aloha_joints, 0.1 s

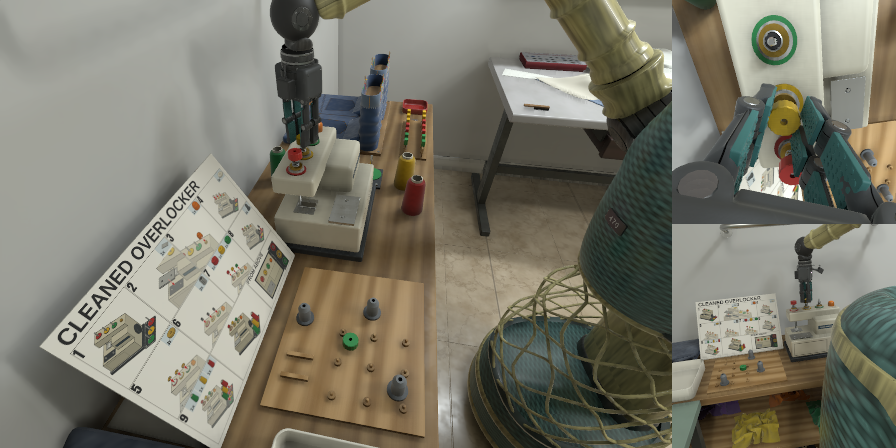R joints 138 13 29 78 -30 -70 149, 859 -133 245, 0 0 -100, -84 55 0, 27. Torso joints 469. Base. Camera 750 582 617, 4 -75 -66, -100 -5 0
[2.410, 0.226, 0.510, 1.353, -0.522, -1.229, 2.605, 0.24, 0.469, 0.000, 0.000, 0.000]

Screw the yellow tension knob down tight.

[2.395, 0.251, 0.550, 1.354, -0.566, -1.243, 2.473, 0.37, 0.469, 0.000, 0.000, 0.000]
